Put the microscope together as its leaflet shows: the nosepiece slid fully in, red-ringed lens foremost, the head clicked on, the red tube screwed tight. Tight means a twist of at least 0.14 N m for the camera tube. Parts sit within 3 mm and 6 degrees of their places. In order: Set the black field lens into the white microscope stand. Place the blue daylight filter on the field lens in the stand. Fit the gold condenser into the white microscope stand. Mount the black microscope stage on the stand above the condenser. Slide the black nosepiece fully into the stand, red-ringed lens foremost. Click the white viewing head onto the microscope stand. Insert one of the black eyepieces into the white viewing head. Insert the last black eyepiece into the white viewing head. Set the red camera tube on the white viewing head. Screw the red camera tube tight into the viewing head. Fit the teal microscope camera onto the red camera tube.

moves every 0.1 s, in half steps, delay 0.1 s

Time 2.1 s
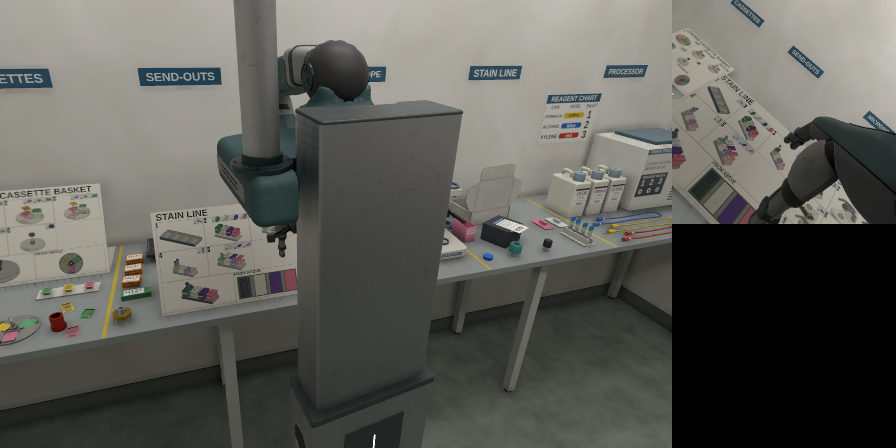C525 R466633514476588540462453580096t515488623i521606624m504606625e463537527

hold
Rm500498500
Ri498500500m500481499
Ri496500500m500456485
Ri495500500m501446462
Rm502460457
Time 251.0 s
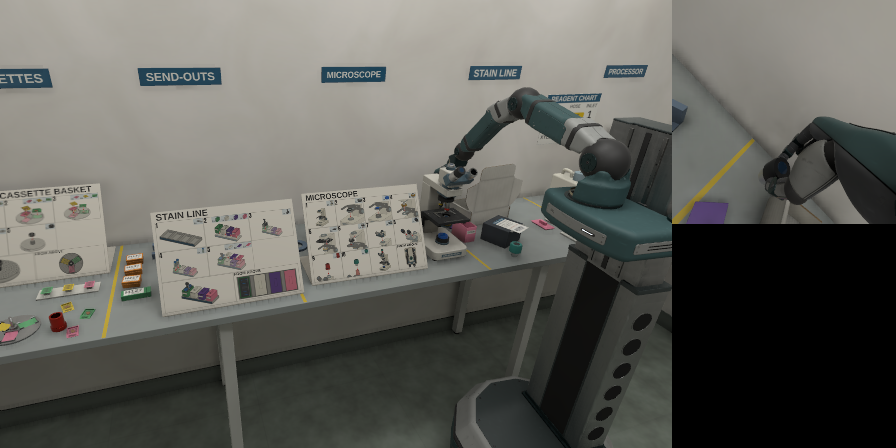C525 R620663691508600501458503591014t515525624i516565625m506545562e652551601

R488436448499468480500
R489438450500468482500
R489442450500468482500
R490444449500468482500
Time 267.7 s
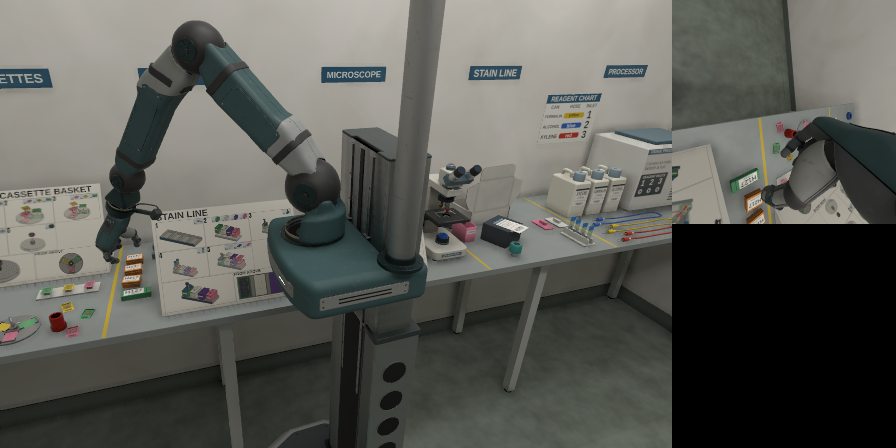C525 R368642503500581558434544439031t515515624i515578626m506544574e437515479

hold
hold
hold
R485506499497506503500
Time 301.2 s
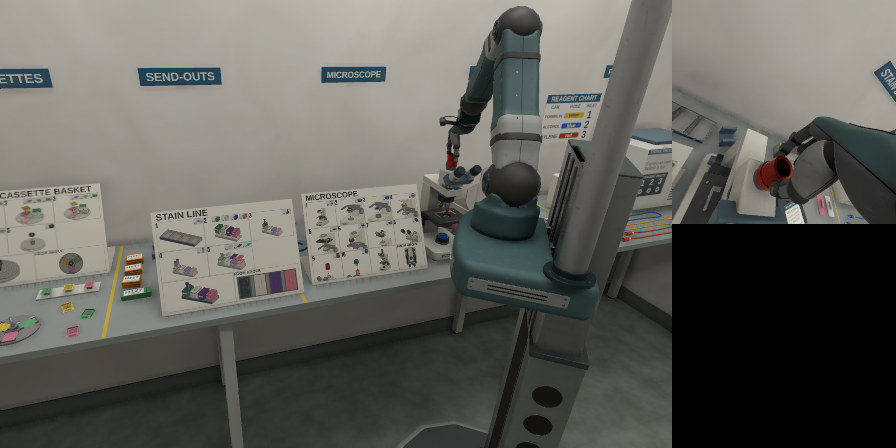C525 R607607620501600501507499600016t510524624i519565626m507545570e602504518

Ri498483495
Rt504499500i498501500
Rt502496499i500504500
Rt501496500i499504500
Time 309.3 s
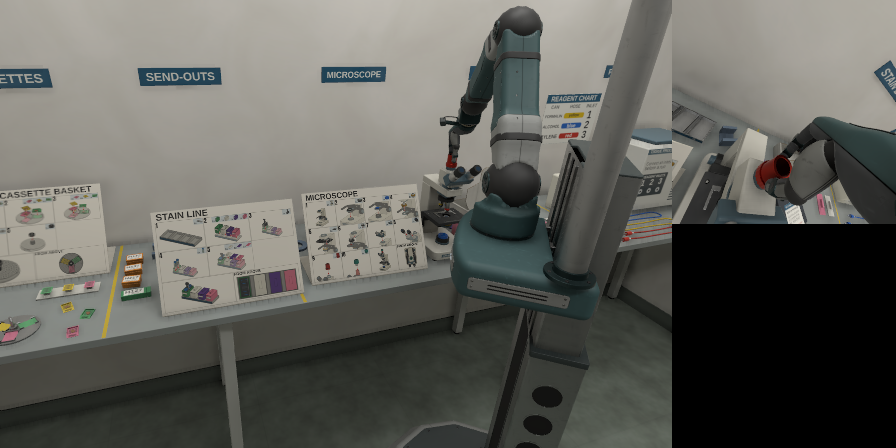C525 R607607620501600501507499600016t516524624i515566626m507545570e602504518

Rt499495500
R500500500t492498500i506502500
Rt485503500i514497500
Rt482508500i517492500
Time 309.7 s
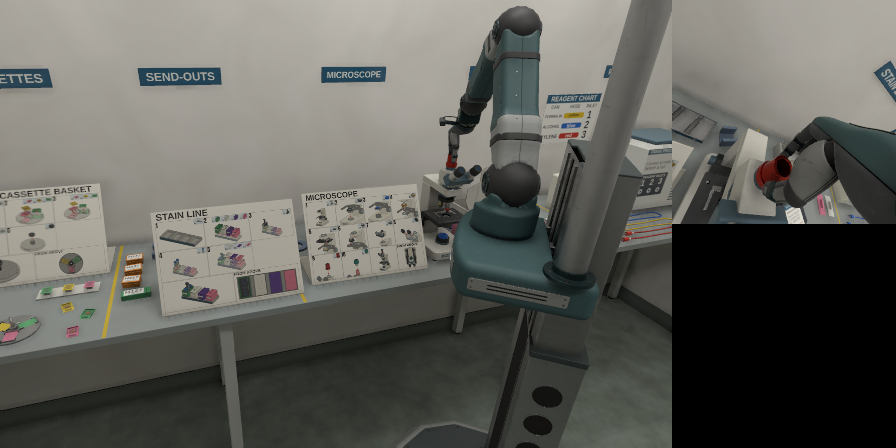C525 R607607620501600501507499600022t508520624i522570626m507545570e602504518

Rt487510500i512491500
Rt497511500i503490499
Rt508514499i494486497
Rt513516498i491484495
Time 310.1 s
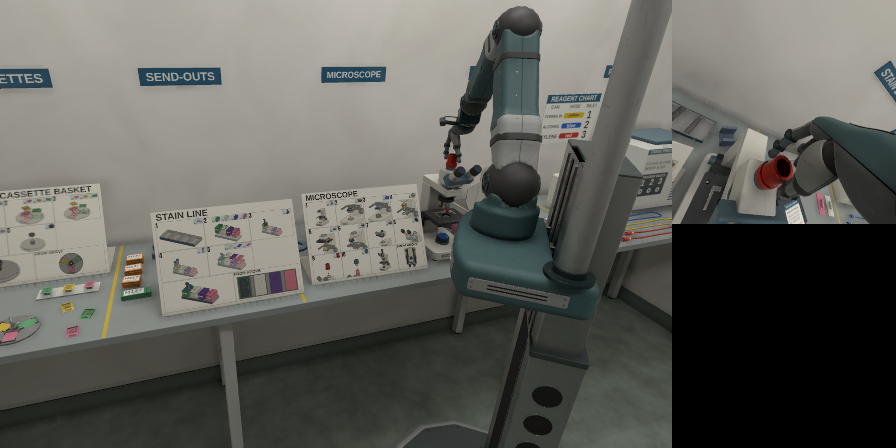C525 R607607620501600501507499600007t497531625i532560626m507545570e602504518

Rt514509499i492487495
Rt514509499i492488495
Rt514509498i491488494
Rt515511497
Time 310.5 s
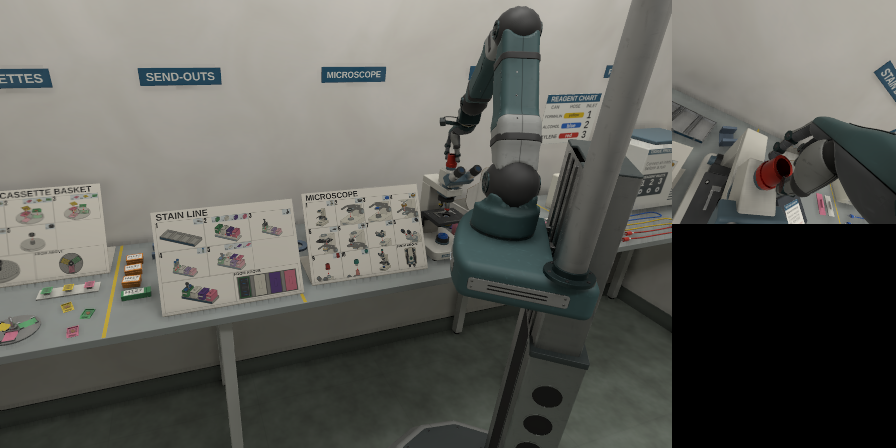C525 R607607620501600501507499600008t501530624i530560626m507545570e602504518

Rt515513496i492487494
Rt515514496i492487494
Rt515515495i493486494
Rt513517495i495484495
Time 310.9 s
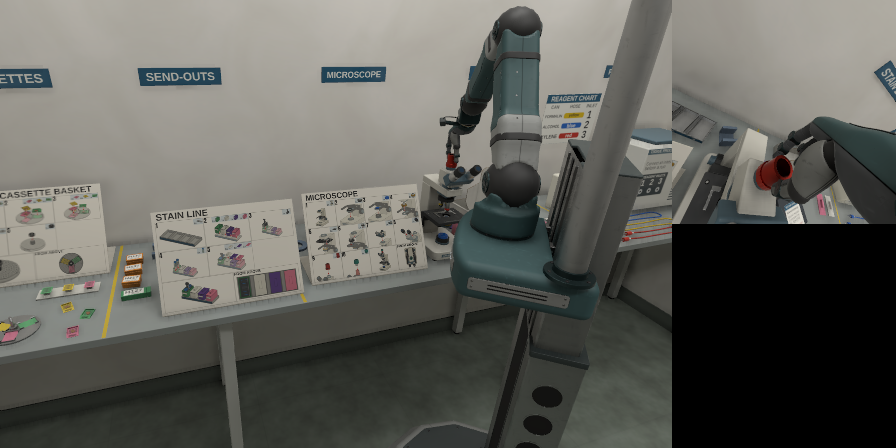C525 R607607620501600501507499600015t509525624i520565626m507545570e602504519

Rt511518495
Rt505499500i497501500
Rt502496500i498504500
Rt501496500i499504500
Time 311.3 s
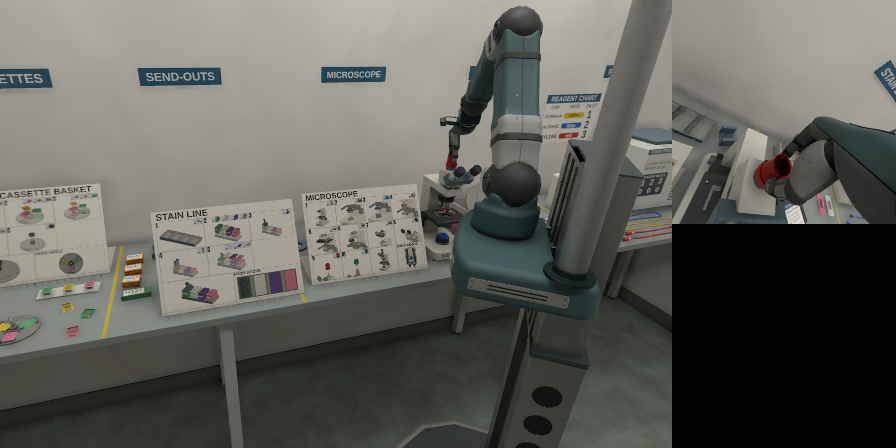C525 R607607620501600501507499600018t515523624i515567626m507545570e602504518

Rt496497500i503503500
Rt488501500i511499500
Rt483506500i517494500
Rt484509499i515492499
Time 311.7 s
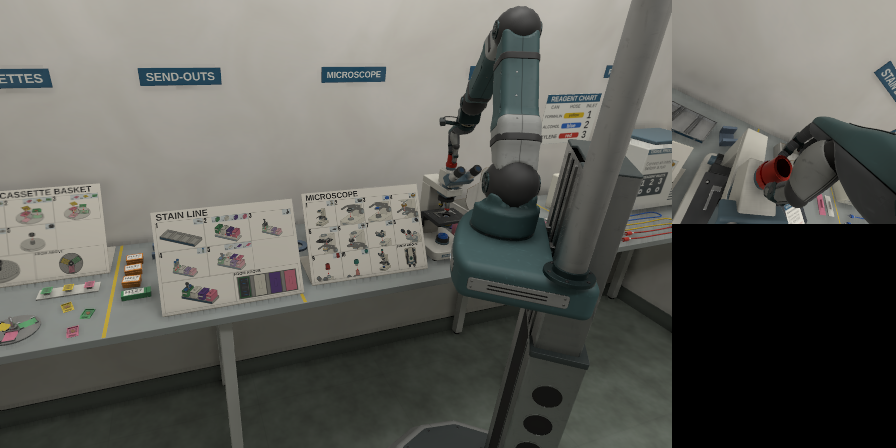C525 R607607620501600501507499600020t504522625i526568626m507545570e602504518

Rt493510500i507491499
Rt504513500i497488498
Rt511515499i491484496
Rt515510499
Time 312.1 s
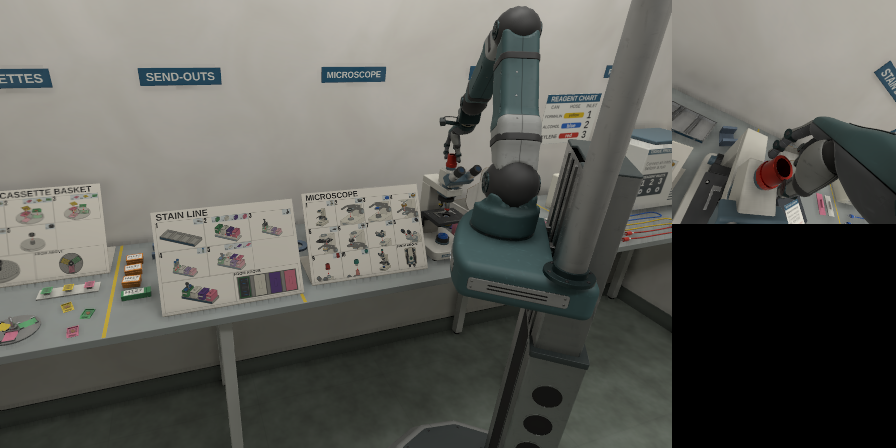C525 R607607620501600501507499600005t499532624i531559625m507545570e602504518

Ri492488496
Ri492488495
Rt514511497i492488494
Rt514512497i492487494
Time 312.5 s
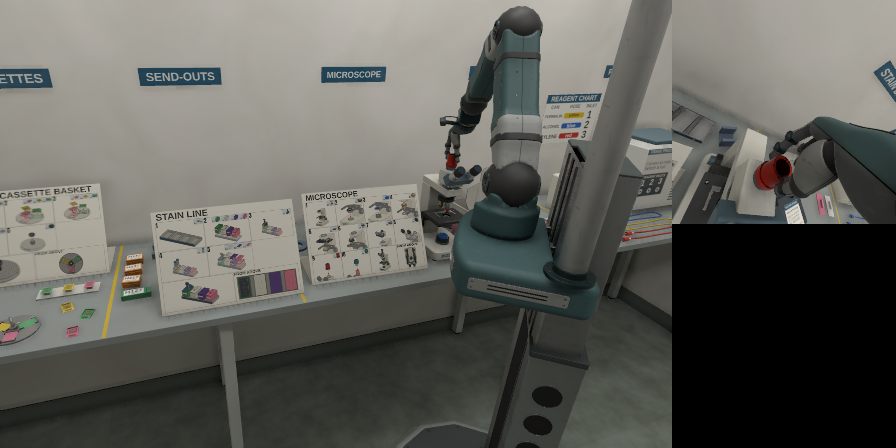C525 R607607620501600501507499600009t502529625i529561626m507545570e602504518

Rt515513496i492487494
Rt514515495i492486494
Rt514516495
Ri497484495
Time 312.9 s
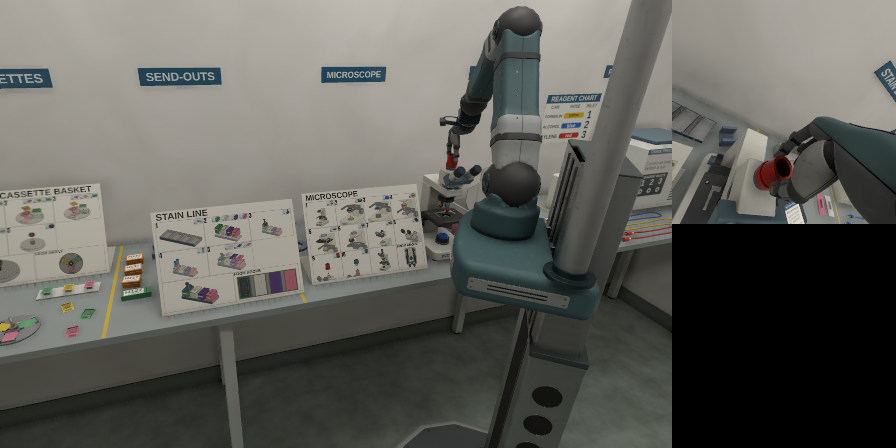C525 R607607620501600501507499600015t510525624i519565626m507545570e602504519

Rt505500499i497501500
Rt503498499i498503500
Rt502496500i499505500
Rt498497500i501503500
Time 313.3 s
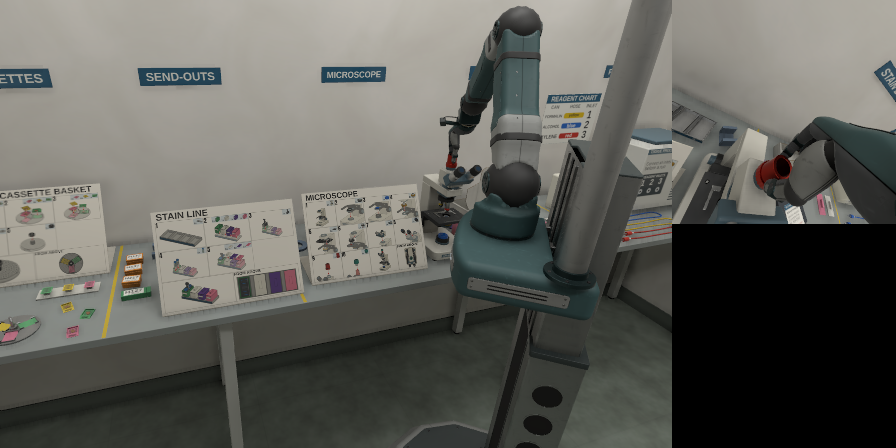C525 R607607620501600501507499600020t516522624i515568626m507545570e602504518

Rt491499500i508501500
Rt484504500i515496500
Rt482508500i516492500
Rt488509500i509491500
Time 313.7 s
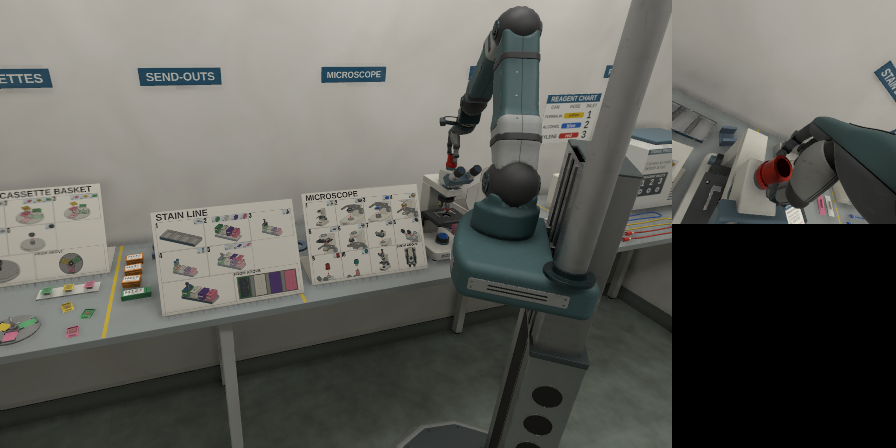C525 R607607620501600501507499600020t504522624i527568626m507545570e602504518

Rt499511500i500489499
Rt509515499i493485496
Rt513516498i491484494
Rt514510499i492488495
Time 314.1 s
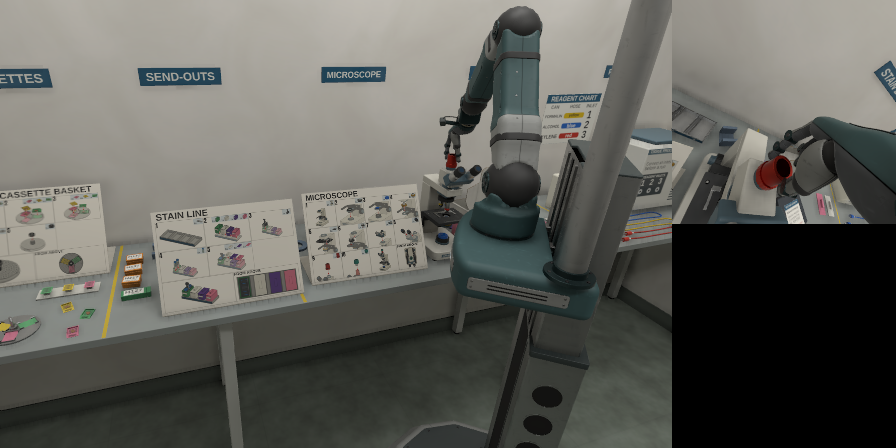C525 R607607620501600501507499600005t499532624i531559626m507545570e602504518

Rt514509499
Rt514510498i492488495
Rt515511497i492487494
Rt515513496i492487494
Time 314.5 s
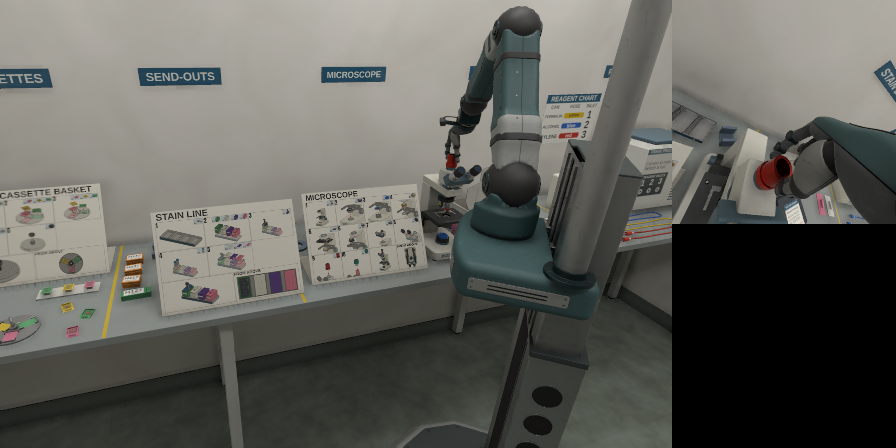C525 R607607620501600501507499600011t503528624i526562626m507545570e602504518

Rt515514496i493486494
Rt514516495i494485494
Rt513517495i496484495
hold
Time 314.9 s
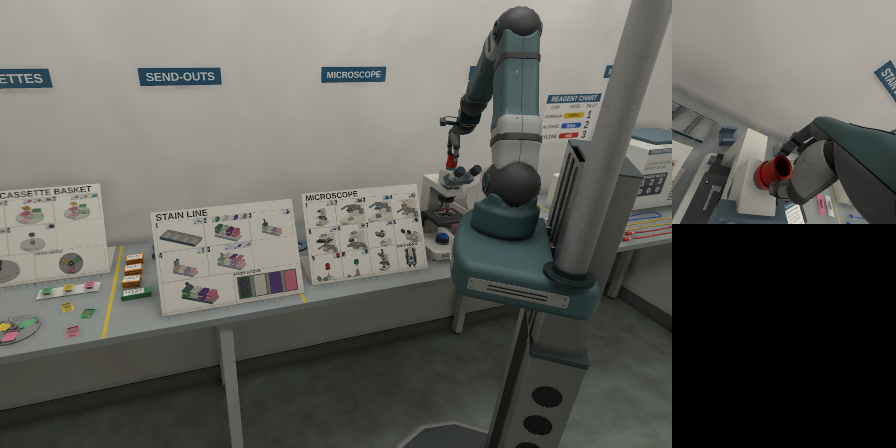C525 R607607620501600501507499600016t511525624i518566626m507545570e602504519

Rt504499500i498501500
Rt502495500i498504500
Ri499504500
Rt495498499i505502499
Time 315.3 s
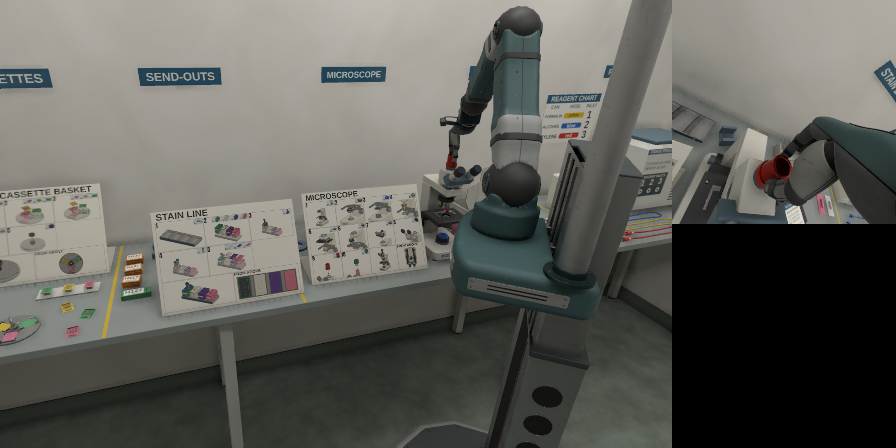C525 R607607620501600501507499600021t516521624i515569626m507545570e602504518

Rt487502500i513498500
Rt482507500i517494500
Rt485509500i513492500
Rt495510500i504490499
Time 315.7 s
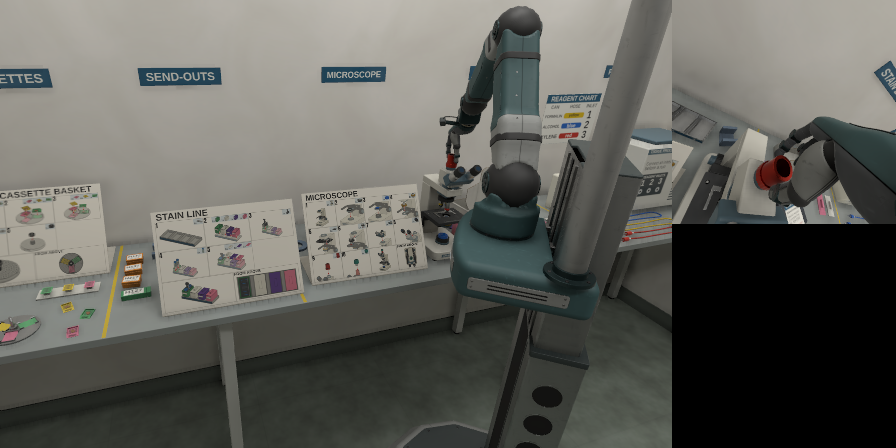C525 R607607620501600501507499600015t498525624i532565626m507545570e602504518

Rt506513499i496487497
Rt512516498i491484495
Rt514510499i492487496
Ri492488496
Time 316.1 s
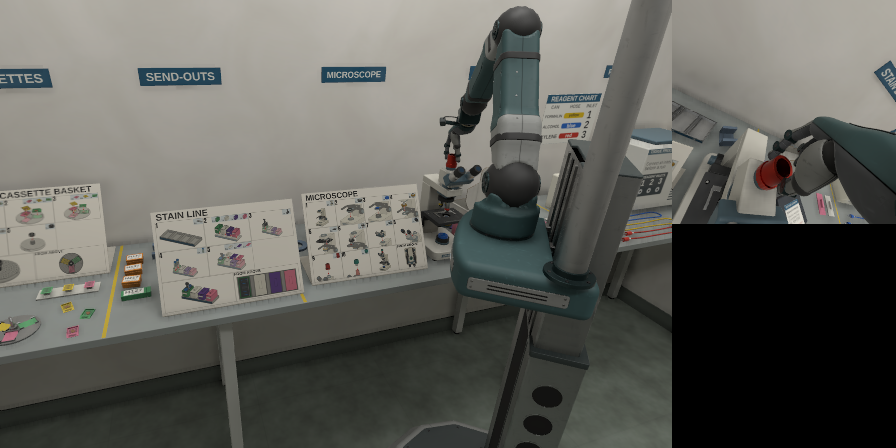C525 R607607620501600501507499600005t499532624i531559625m507545570e602504518

Rt515509499i492488495
Rt514511497i491488494
Rt514512496i491487494
Rt515514496i492487494
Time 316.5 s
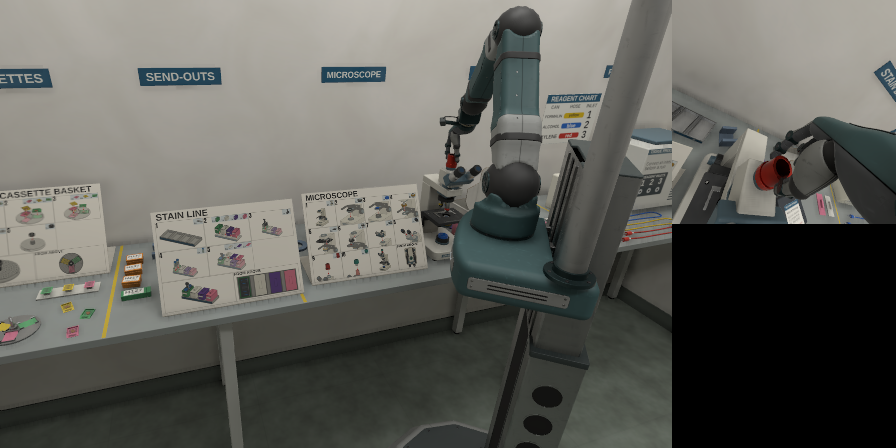C525 R607607620501600501507499600011t504527624i526562626m507545570e602504518

Rt514515495i494485494
Rt513517495i495484495
Rt511518495
Rt504500500i497501500
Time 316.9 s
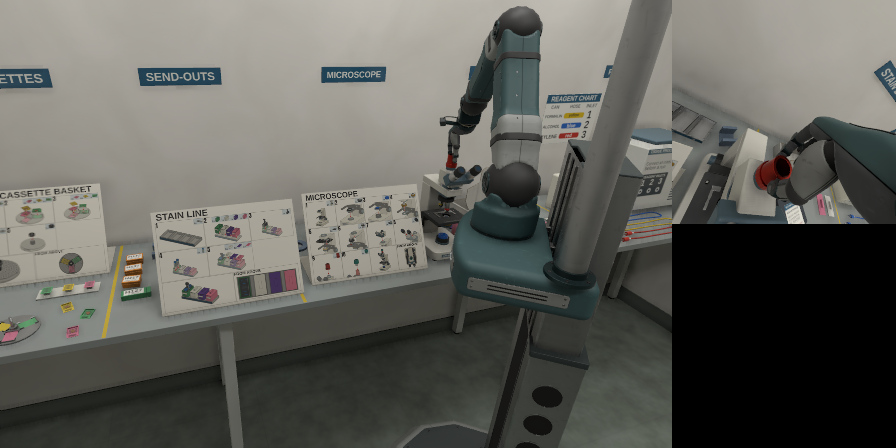C525 R607607620501600501507499600016t514524624i516566626m507545570e602504518

Rt502497500i499503500
Rt501495500i499505500
R500500500t497497499i502503499
Rt489500500i510500500
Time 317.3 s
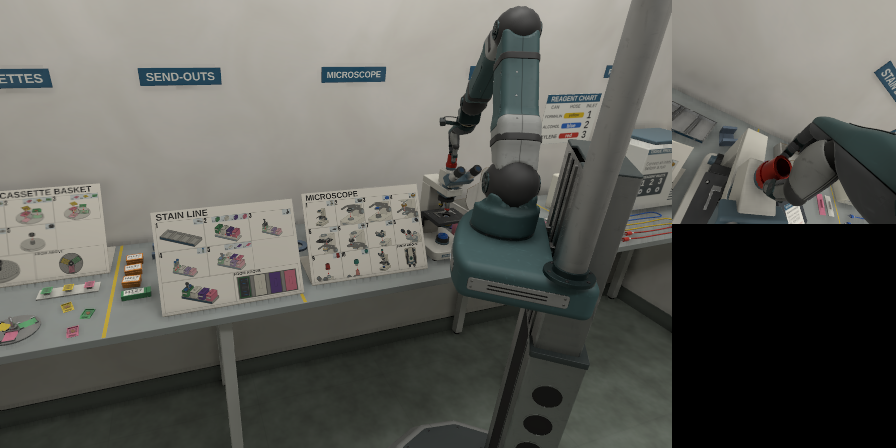C525 R607607620501600501507499600023t516520624i515570626m507545570e602504518

Rt483505500i516495500
Rt483509500i516492500
Rt491510499i508491499
Rt502512499i499489498
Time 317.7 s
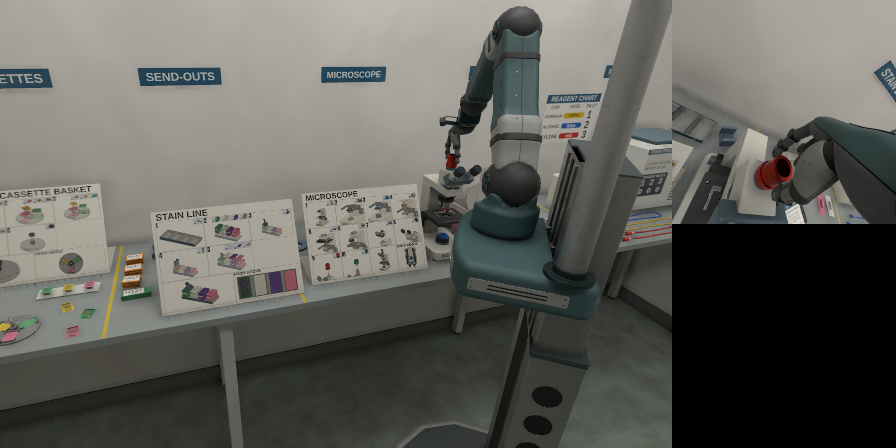C525 R607607620501600501507499600012t497527624i533563626m507545570e602504518

Rt510515499i492485496
Rt512515498i491484495
Rt514510500i493488496
Rt514510499i492488496
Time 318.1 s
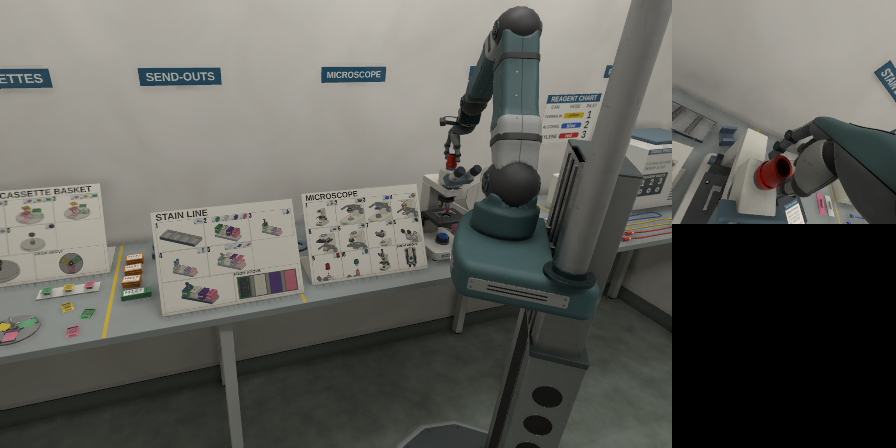C525 R607607620501600501507499600005t499532624i531559625m507545570e602504518

Rt514510498i491488495
Rt515511497
Rt516512496i492487494
Rt517514496i492487494
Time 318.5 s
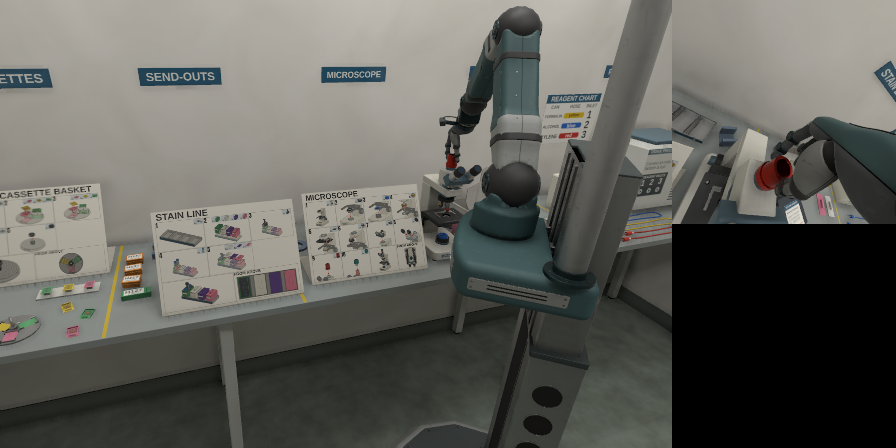C525 R606607620501600501506499600011t502528624i525562626m507545570e602504519

Rt517515495i493486494
hold
Rt515517495i498484495
Rt510498500i497503500
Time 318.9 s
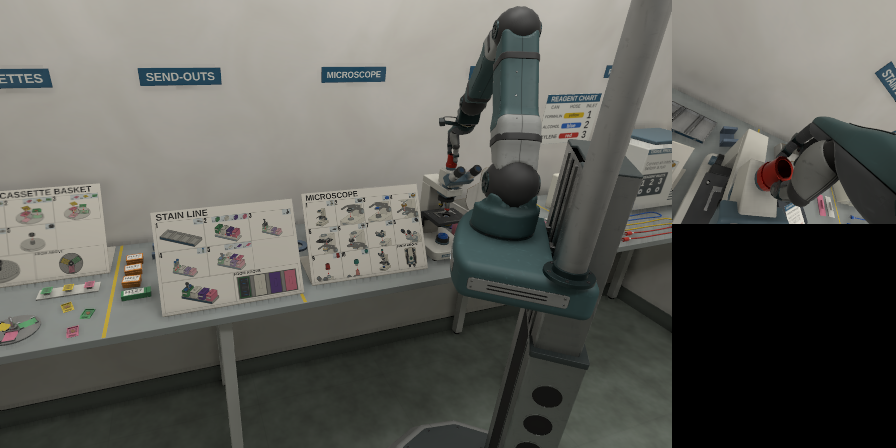C525 R606607620501600501506499600015t507525623i518565626m507545570e602504519

Rt509495500i497506500
Rt505496500i499505500
Rt493498500i506502500
Rt485503500i514497500
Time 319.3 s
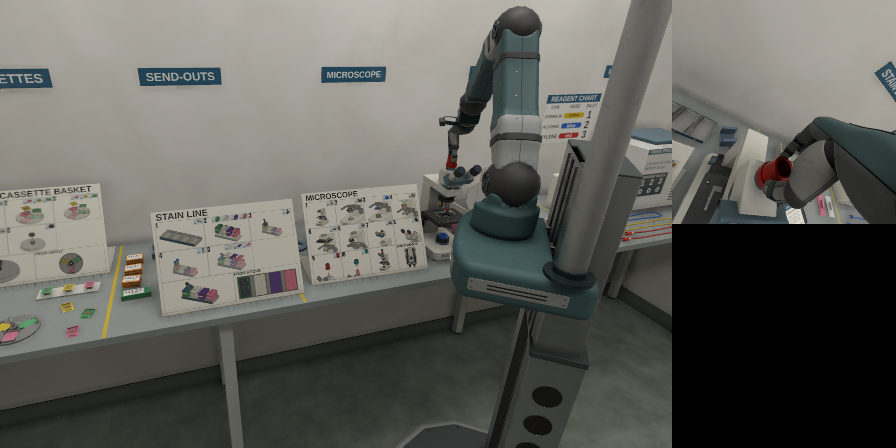C525 R607607620501600501506499600023t514520624i517570626m507545570e602504518

Rt482508500i517492500
Rt487509500i511491499
Rt497511500i502490499
Rt507514500i494487497
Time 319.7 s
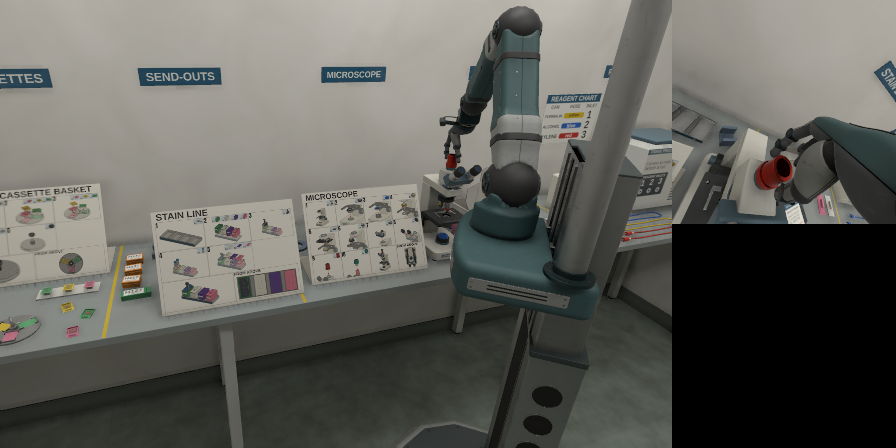C525 R607607620501600501507499600009t497529624i532561625m507545570e602504518

Rt512516498i491484495
Rt514509500i492487496
Rt514509499
Rt515509499i492488495
Rt516509498i492488494
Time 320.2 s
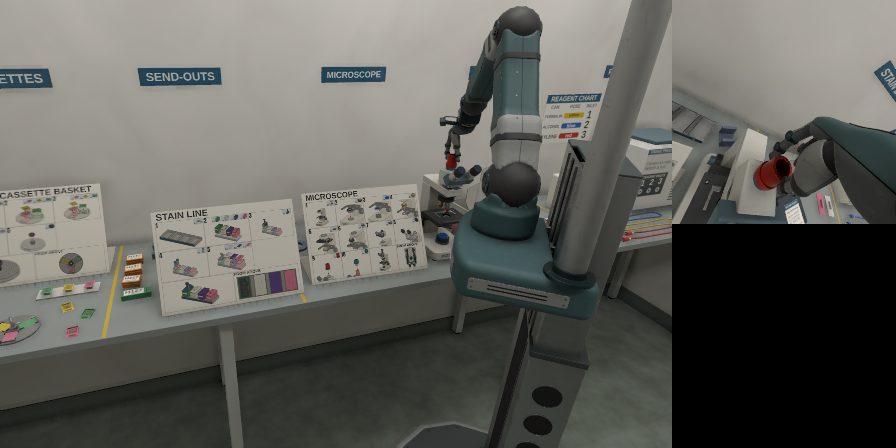C525 R607607620501600501507499600006t499532624i529560626m507545570e602504518

Rt517511497i492488494
Rt518512496i493487494
Rt519513496i493486495
Ri494486495
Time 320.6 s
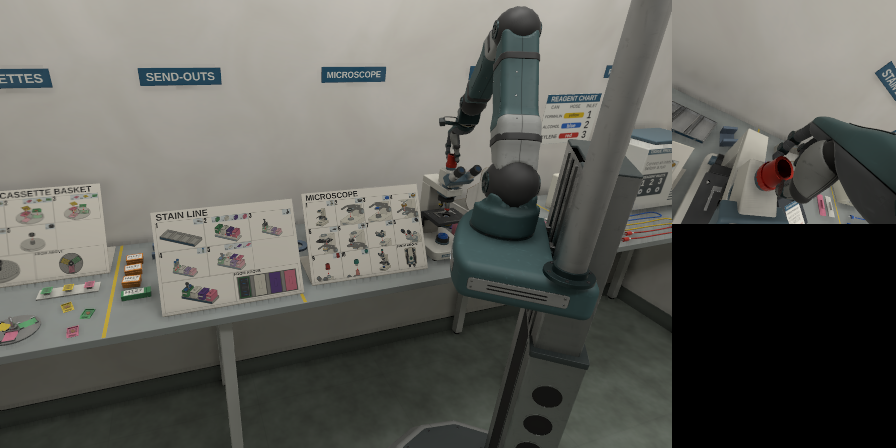C525 R606607620501600501506499600013t502527623i522563625m507545570e602504519

Rt518516496
Rt513514497i499486496
Rt512505499i499495498
Rt512495501i498504500
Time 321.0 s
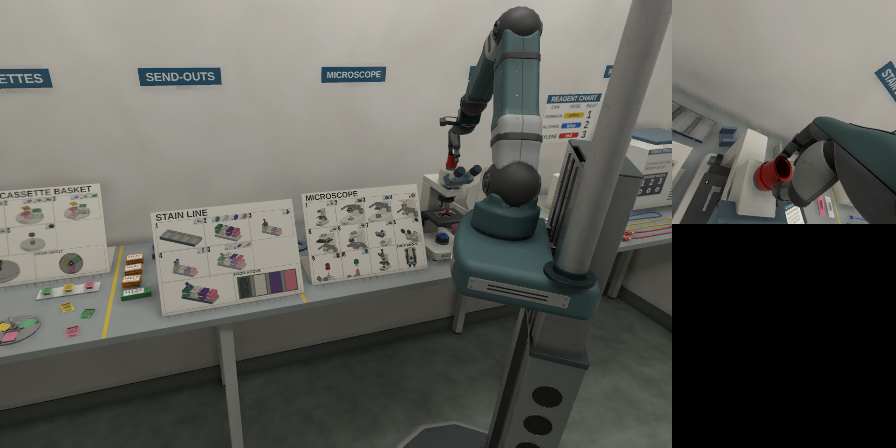C525 R607607620501600501506498600014t505526623i516565626m507545570e602504519

Rt512494501i498506500
Rt506496500
Rt501498500
Rt499499500i501500500
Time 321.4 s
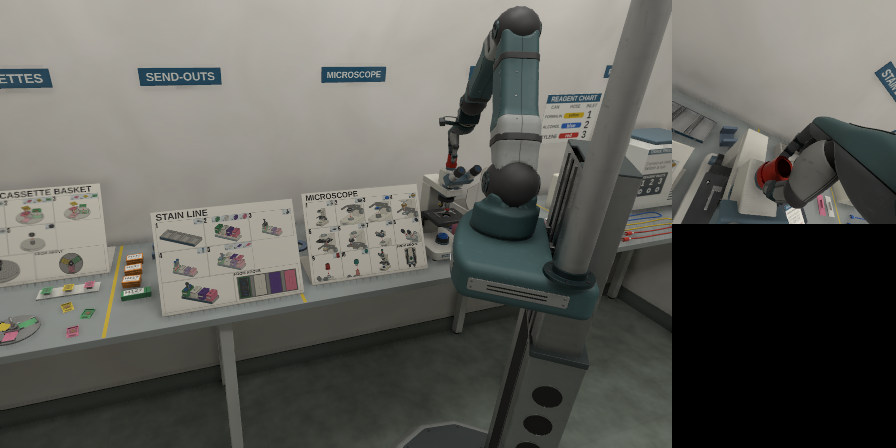C525 R606607620501600501506499600023t516520624i514571626m507545570e602504518

Ri501500500
Rt500501500i500501500m500500501
Rt500502501i500502500m500499504
hold
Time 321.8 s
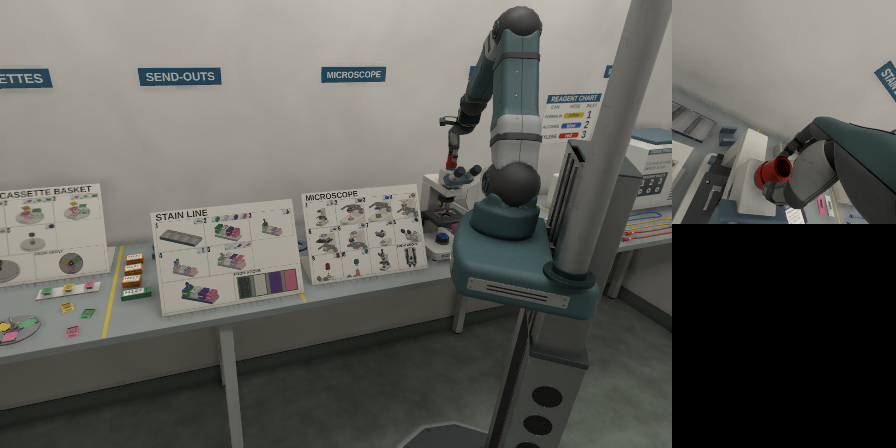C525 R607607620501600501507499600023t516520624i515572626m507544571e602504518

Rt499495501i500506500
hold
hold
hold
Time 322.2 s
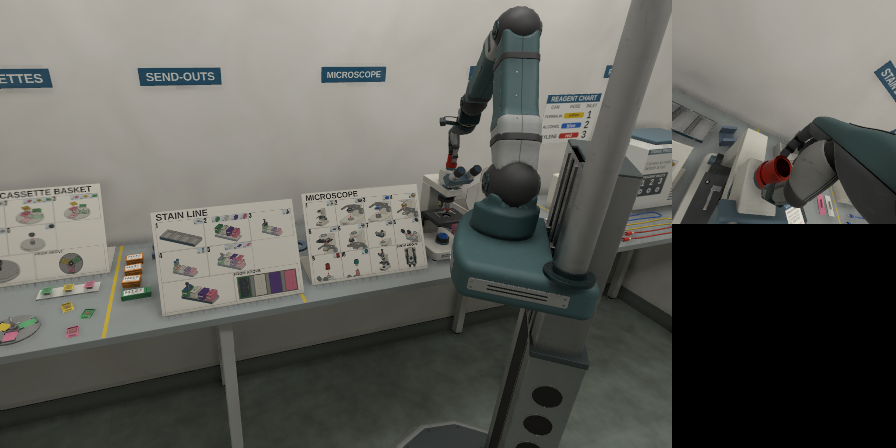C525 R607607620501600501507499600031t515515625i515578626m507544574e602504518

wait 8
R500498500
R500482500
R500464500
R499448497
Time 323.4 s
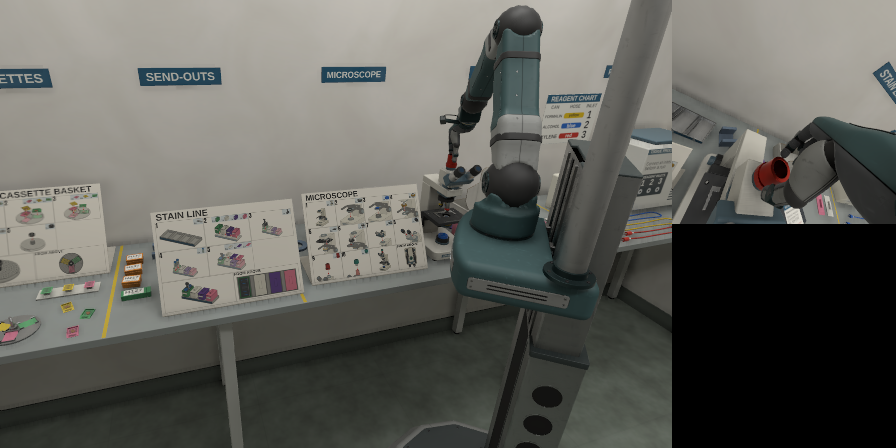C525 R607602620501600501507499600031t515515625i515578626m507544574e602503517

R499444497
R500454500
R499468502
R500484500
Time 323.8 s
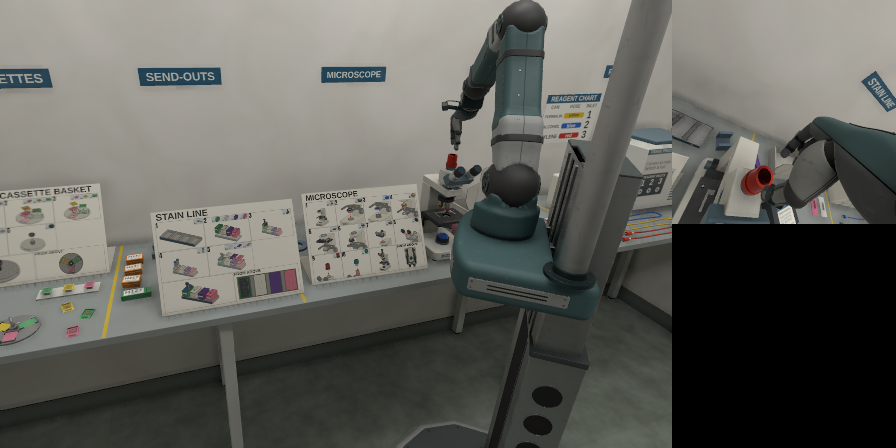C525 R607593620501600501507499600031t515515625i515578626m507544574e602501512

R500494500
hold
hold
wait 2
R516512500502506501500t500494500i500507500
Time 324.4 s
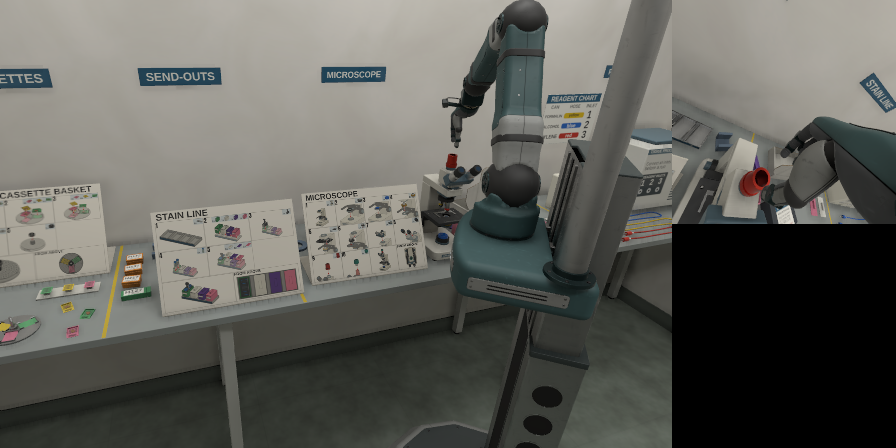C525 R607593620501600501507499600031t515515625i515578626m507544574e602501512

R534526502502514504500
R554540504504522509500
R568552503506528510500
R577562499505530512500
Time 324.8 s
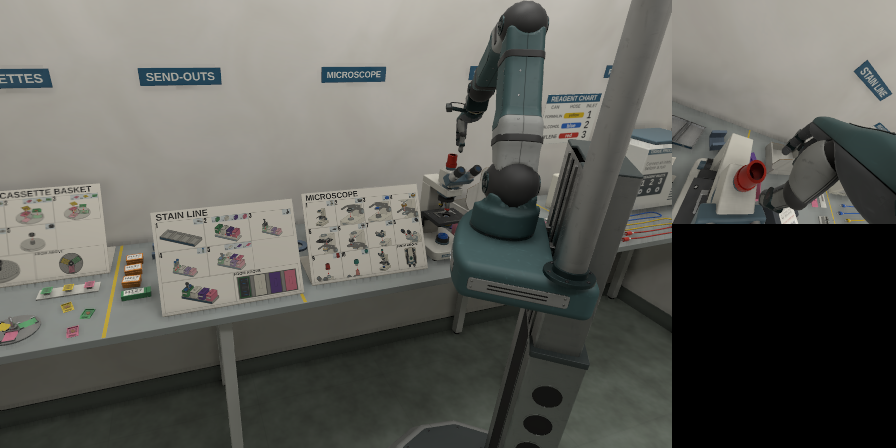C525 R617601621496600504522497598039t515510625i515584626m507544574e605503516

R583566498504532512500
R585570495506534513500
R584572492507532511500
R582574491507532511500
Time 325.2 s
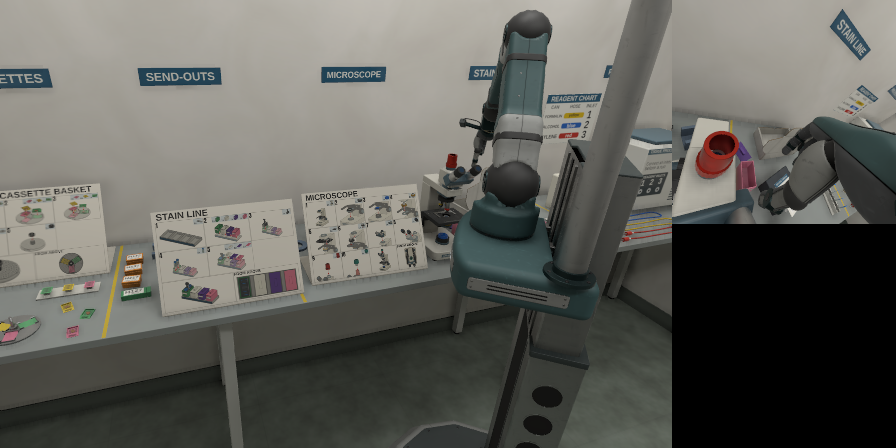C525 R633616620488599510545496589040t515509625i515585626m507544574e612508523

R578578490507530511500
R573580490508528510500
R572582489508528510500
R568584487508528510500
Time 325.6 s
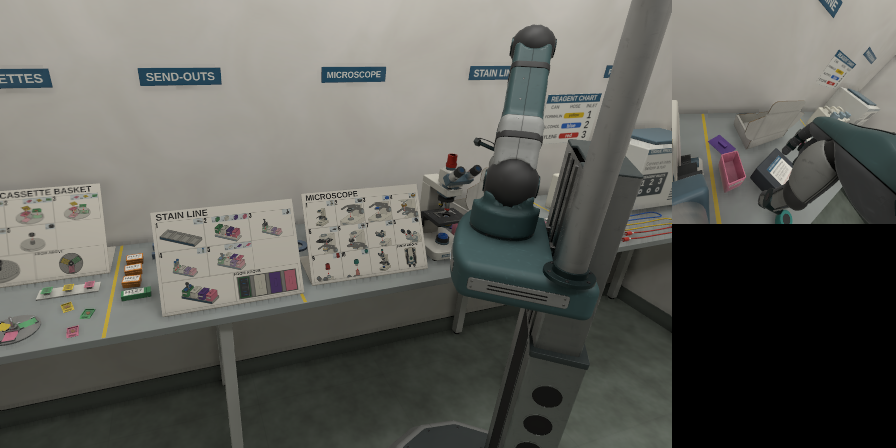C525 R647631619483597518561496579040t515509625i515585626m507544574e621517532

R566586486508526510500
R563588484508524510500
R562588481508524510500
R562586479509524508500
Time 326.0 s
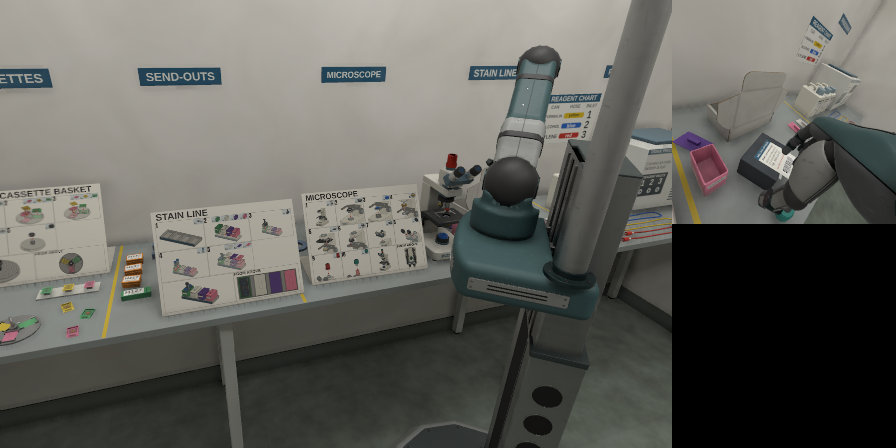C525 R660649617480594527576497565040t515509625i515585626m507544574e631529539

R561586476508524507500
R555578477508522507500
R547566477506518506500
R533548480504514505500
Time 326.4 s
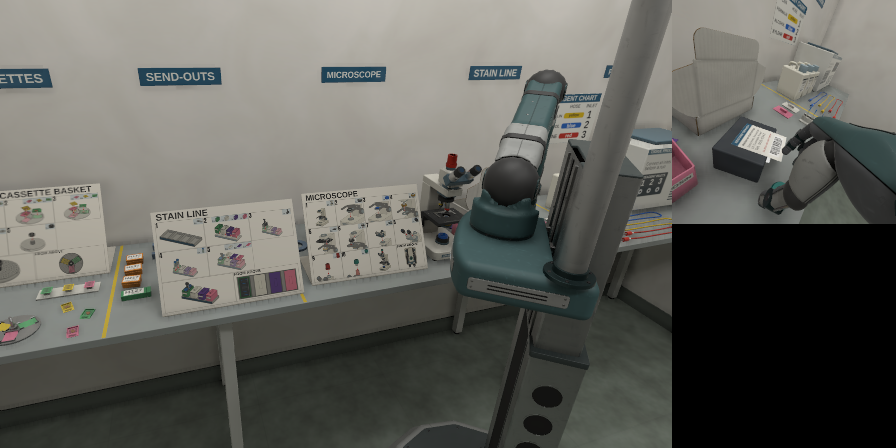C525 R672667613480592535586499551040t515509625i515585626m507544574e640543543

R524530487503510502500
R513514494
hold
R501500498
